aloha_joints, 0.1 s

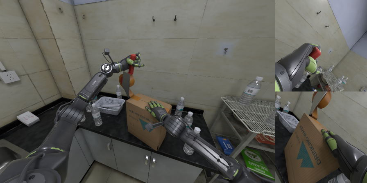R joints 64 7 -70 94 22 -56 47, 533 168 1038, 34 30 -89, 69 56 46, 30, tips 55 104 74, 26 144 96, 4 154 101, -17 145 95, -40 124 84. L joints 67 53 -30 77 -59 36 -150, 620 291 1371, 26 -96 2, -91 -25 -32, 7, tips -3 -23 121, 21 -53 76, 10 -37 67, -9 -34 63, -21 -33 61. Torso joints 467. Base. Head 29 28. Camera 102 48 1464, 77 42 -47, 48 -88 0
[1.172, 0.925, -0.528, 1.344, -1.023, 0.636, -2.621, 0.07, -0.003, -0.023, 0.121, 0.021, -0.053, 0.076, 0.010, -0.037, 0.067, -0.009, -0.034, 0.063, -0.021, -0.033, 0.061, 1.114, 0.120, -1.225, 1.633, 0.380, -0.978, 0.814, 0.31, 0.055, 0.104, 0.074, 0.026, 0.144, 0.096, 0.004, 0.154, 0.101, -0.017, 0.145, 0.095, -0.040, 0.124, 0.084, 0.467, 0.000, 0.000, 0.000, 0.498, 0.489]

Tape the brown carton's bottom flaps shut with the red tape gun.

[1.158, 0.922, -0.574, 1.420, -1.061, 0.532, -2.524, 0.06, -0.003, -0.026, 0.121, 0.021, -0.055, 0.073, 0.012, -0.039, 0.059, -0.008, -0.036, 0.057, -0.020, -0.034, 0.058, 1.119, 0.112, -1.238, 1.611, 0.407, -0.982, 0.795, 0.29, 0.055, 0.104, 0.076, 0.028, 0.141, 0.100, 0.005, 0.151, 0.104, -0.017, 0.145, 0.097, -0.040, 0.123, 0.085, 0.467, 0.000, 0.000, 0.000, 0.497, 0.489]
